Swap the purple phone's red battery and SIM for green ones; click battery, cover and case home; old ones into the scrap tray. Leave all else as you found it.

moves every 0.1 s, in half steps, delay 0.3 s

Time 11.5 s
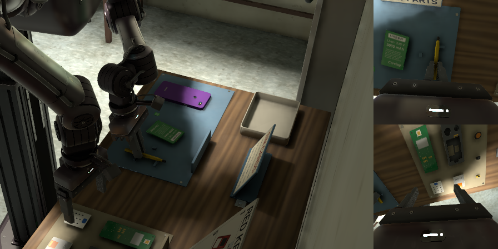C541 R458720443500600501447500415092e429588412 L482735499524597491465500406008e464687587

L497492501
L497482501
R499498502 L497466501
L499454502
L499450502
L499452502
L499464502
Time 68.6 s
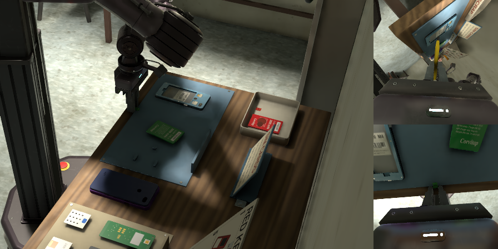C541 R473738548500600500466500406013e500642484 L489715587504538408566429474008e425661687

hold
hold
R500494500
R505488503502500501500
R523480508503502506500
R543476517507502513500
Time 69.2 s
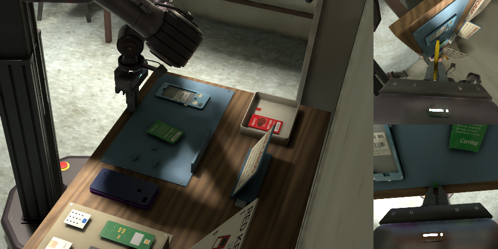C541 R473738548500600500466500406011e500642484 L489715587504538408566429474008e425661687

R568478526507502520500
R586480534510502524500
R595486539511502525500
R595494539510502526500
R590500539510502526500
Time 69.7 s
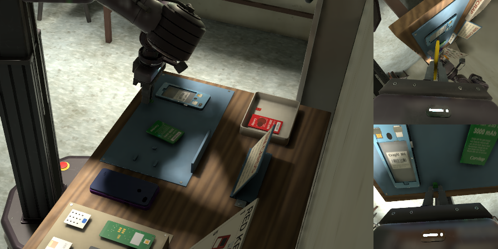C541 R485733553488599505464500407011e501637482 L489715587504538408566429474008e425661687

R585504536511502522500
R563506526507502516500
R541506516505502512500
R518504508
hold
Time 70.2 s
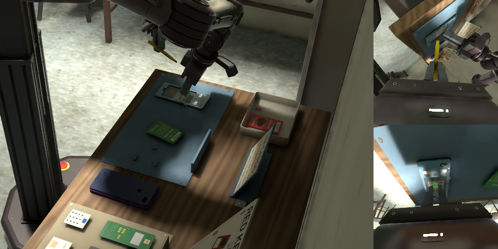C541 R510733563466593514463501407011e506635491 L489715587504538408566429474008e425661687

hold
hold
hold
hold
hold
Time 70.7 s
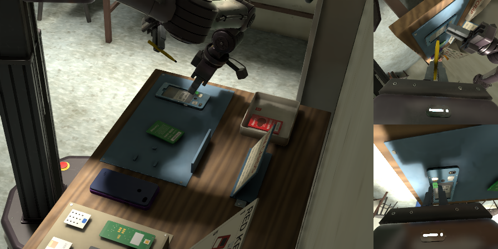C541 R514733565463591516462501408011e508636496 L489715587504538408565429474008e425661687

R499500497501500503500
R499502497
R497504496502500505500
R497504496502500505500
R502502497
R505500496
hold
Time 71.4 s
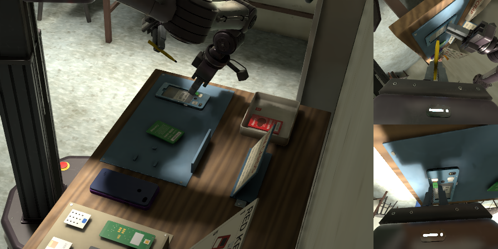C541 R514734565460590516462500408011e508636497 L489715587504538408566429474008e425661687

hold
hold
hold
R498498499500500500509
hold
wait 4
